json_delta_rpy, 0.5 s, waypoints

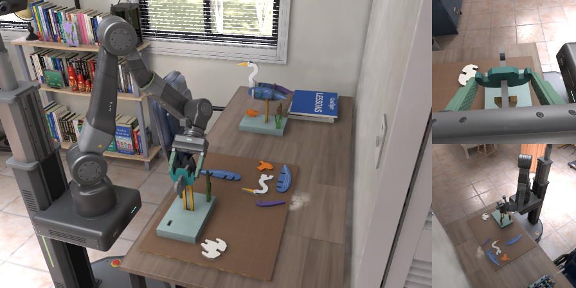R 381 73 213, 1 -76 -65, -100 -2 0, 83. Base. Camera 835 -877 952, -29 81 -52, 95 32 -3

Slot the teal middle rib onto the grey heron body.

{"arm": {"position": {"x": 0.2, "y": -0.7, "z": -4.3}, "grip": 0.66}, "base": {"forward": -0.1, "left": -0.4, "turn_left": 0.0}}
